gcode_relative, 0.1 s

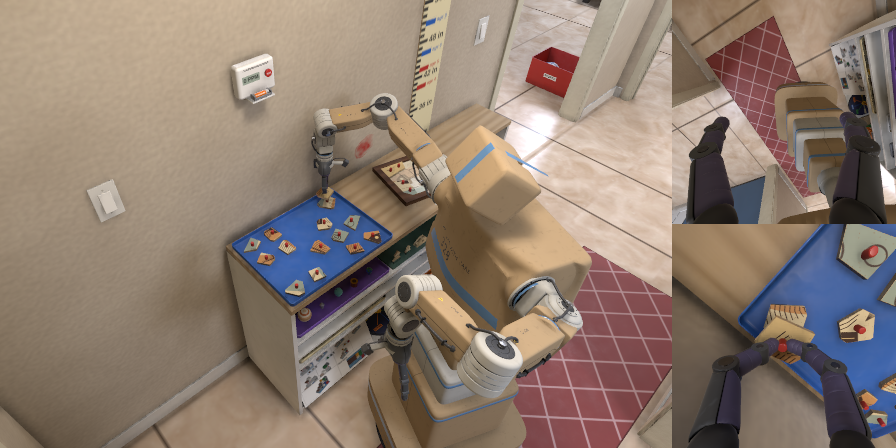R 288 -656 78, -1 1 -100, 38 93 0, 6, tips 0 -13 145, 0 10 146. L 370 163 181, 1 0 -100, 0 -100 0, 126, tips 0 75 146, 0 -74 147. Base. Camera 707 693 1286, -23 -67 -70, -95 31 1

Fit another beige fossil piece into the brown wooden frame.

T1 G91 G1 X-2.2 Y0.1 Z-0.8 A-0.2 B0.0 C0.5 S0.0
